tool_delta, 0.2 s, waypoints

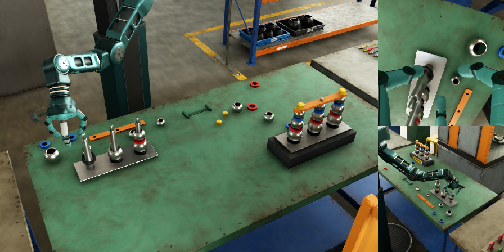R -408 844 1017, 0 100 -7, -23 6 97, 64, tips 0 -40 147, 35 20 147, -35 20 147. Base. Camera 1806, 0 62 79, 100 0 0

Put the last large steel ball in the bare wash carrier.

R537526530504504518499t500500500i500500500m500500500 B500500500
